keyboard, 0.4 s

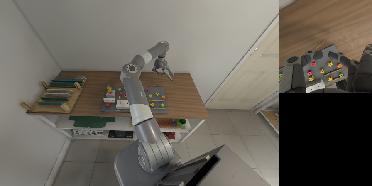R 201 647 798, 10 99 4, 87 -7 -48, 14, tips 0 -20 158, 30 123 158, 0 17 160, -30 123 158. Base. Head -33 49. Camera 788, 0 75 66, 100 0 0

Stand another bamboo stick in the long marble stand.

> f33 k2 e16 j1
